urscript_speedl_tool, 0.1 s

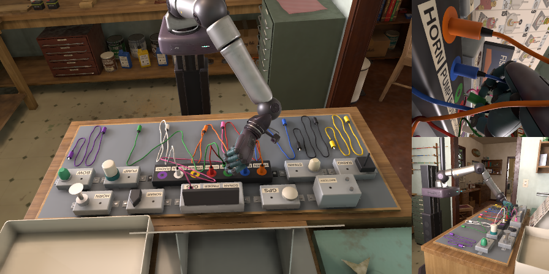R 7 733 645, -84 54 -9, 8 -4 -100, 3, tips 16 34 107, 19 57 109, 6 45 63, -10 43 56, -22 42 50. Base. Camera 1708, -4 68 73, 100 6 0

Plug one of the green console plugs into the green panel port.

speedl(in_tool([0.014, -0.001, 0.006, 0.00, 0.00, 0.00]), a=5)
rq_move(255)
set_thumb([0.000, 0.000, 0.000])
set_index([0.000, 0.000, 0.000])
set_middle([0.000, 0.000, 0.000])
set_ring([0.000, 0.000, 0.000])
set_little([0.000, 0.000, 0.000])
set_base([0.000, 0.000, 0.00])
